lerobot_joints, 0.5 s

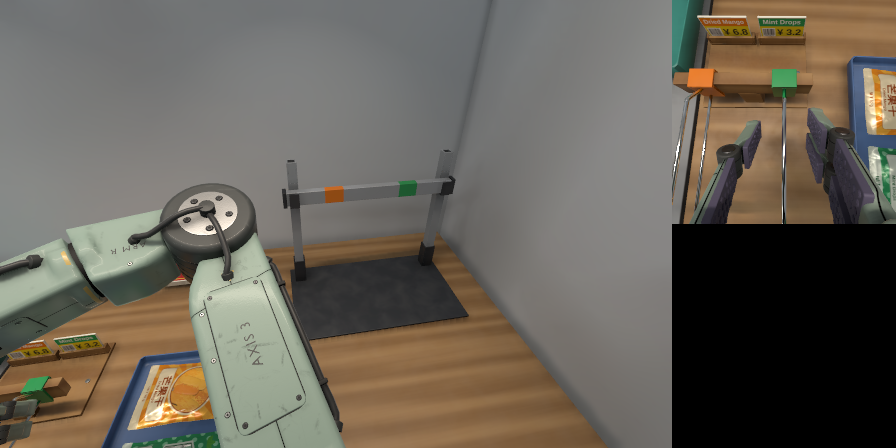R joints -28 110 -89 113 82 -100 -59, 372 487 904, 49 17 -85, 32 -95 0, 45. Torso joints 600. Base. Head 9 33. Camera 244 13 1349, 83 12 -55, 15 -99 0
{"j1.pos": -28.3, "j2.pos": 110.3, "j3.pos": -88.6, "j4.pos": 112.9, "j5.pos": 82.4, "j6.pos": -100.0, "j7.pos": -59.1, "grip.pos": 37, "t1.pos": 599.5, "forward.pos": 0.0, "left.pos": 0.0, "turn_left.pos": 0.0, "pan.pos": 8.6, "tilt.pos": 33.3}

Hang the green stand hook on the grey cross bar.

{"j1.pos": -28.0, "j2.pos": 110.0, "j3.pos": -88.8, "j4.pos": 113.1, "j5.pos": 81.9, "j6.pos": -99.5, "j7.pos": -59.7, "grip.pos": 4, "t1.pos": 599.5, "forward.pos": 0.0, "left.pos": 0.1, "turn_left.pos": 0.0, "pan.pos": 8.7, "tilt.pos": 33.2}
